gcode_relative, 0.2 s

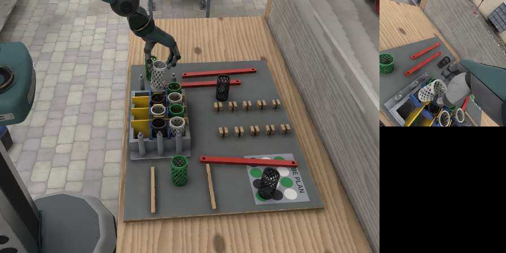R 528 23 198, -13 0 -99, 99 1 -13, 39, tips 16 20 124, 24 74 125, 6 75 125. Base. Camera 372 -868 843, 19 67 -71, 97 -26 2

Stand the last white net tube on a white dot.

G91 G1 X-0.2 Y-0.1 Z-4.7 A-0.3 B-0.1 C0.4 S24.7
